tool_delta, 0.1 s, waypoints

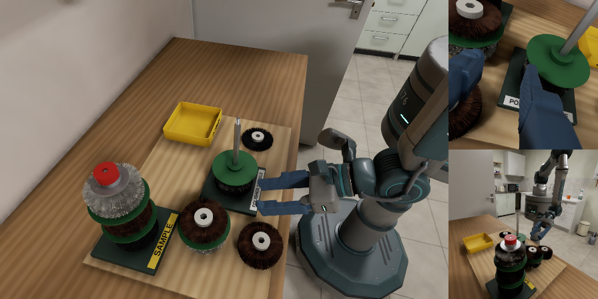R 95 474 323, -85 48 22, 24 -2 97, 43. Camera 1443, 1 74 67, 100 -1 0

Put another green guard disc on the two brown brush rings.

R518545512499501500500
